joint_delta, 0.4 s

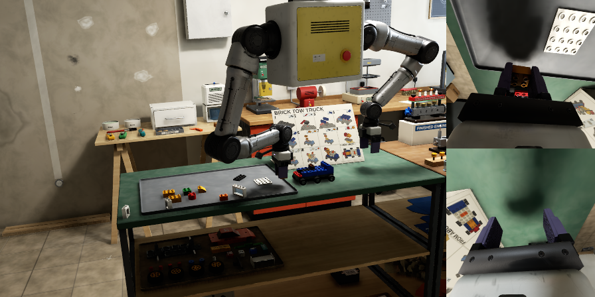R joints 18 82 -91 125 24 -46 -6, 140 -400 922, 0 0 -100, -98 19 0, 77. L joints -2 24 -68 116 7 -93 147, 155 54 880, 0 0 -100, 97 -23 0, 31. Torso joints 565. Camera -1247 892 1436, 89 -37 -26, -40 -92 -6

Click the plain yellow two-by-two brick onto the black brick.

R500499500499500501500500 L523382477479474406530470
